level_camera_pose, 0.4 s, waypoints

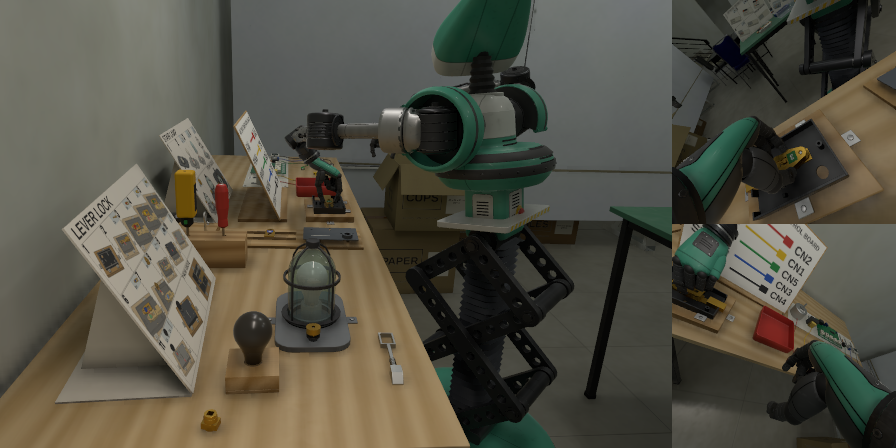R 184 329 1867, -1 100 1, -98 -1 20, 34, tips 15 13 125, 15 80 126, 6 44 74, -10 40 66, -21 39 59. L -7 438 1616, 1 100 -9, -99 0 -10, 13, tips 15 -28 125, 15 -67 125, 7 -45 64, -10 -42 58, -22 -41 52. Base. Camera 488, 1 31 95, 100 -4 0
R546582717499600501402499520034t500500500i500500500m500500500r500500500l500500500 L498610654501600491401500490013t500500500i500500500m500500500r500500500l500500500 B500500500

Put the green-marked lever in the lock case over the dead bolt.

Ri501501500r500500499 L498612654500600491401499490000t500492498i501507499
